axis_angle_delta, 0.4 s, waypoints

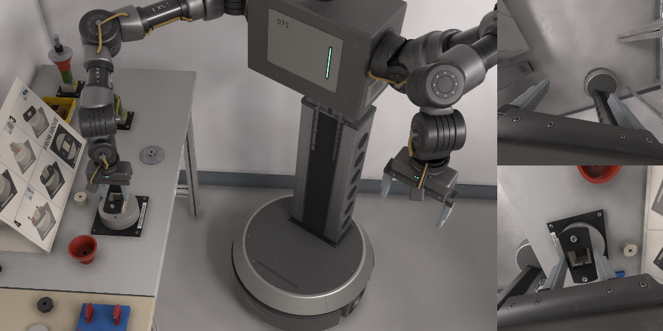R 581 -291 98, 0 0 -100, 55 -84 0, 48. L 416 445 464, 0 0 -100, 0 -100 0, 110. Camera 1185 621 1413, -52 -39 -76, -60 80 0

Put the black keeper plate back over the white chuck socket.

right position: -0.1 -0.1 -0.3; rotation: -0.91 0.40 -0.08 0.4; gripper: 3.8
left position: 0.0 0.0 0.0; rotation: -0.07 -0.29 -0.96 0.1
